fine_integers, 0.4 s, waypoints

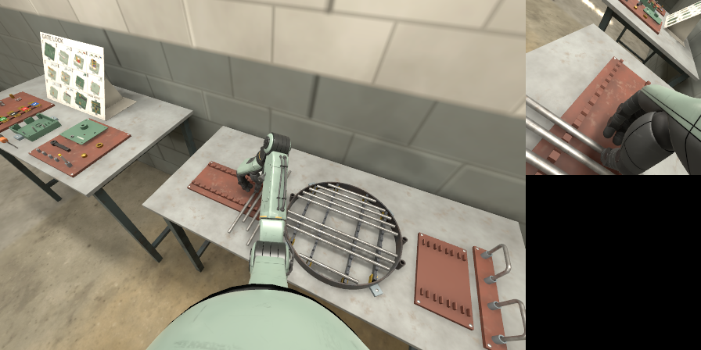R 670 5 58, -7 -13 -99, 50 85 -15, 15, tips 19 39 149, 30 73 150, 9 73 150, -13 48 80. Head -3 49. Camera 108 -5 774, 66 -4 -75, -6 -100 0
67010,482,5829,-8122,-29868,2278,1455,1889,3933,14865,3044,7327,14976,857,7270,14970,-1329,4803,8000,-565,8492

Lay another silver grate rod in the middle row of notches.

66799,178,3913,-8084,-29889,2268,1423,1942,4024,14867,3042,7332,14975,857,7249,14972,-1326,4803,8010,-563,8494
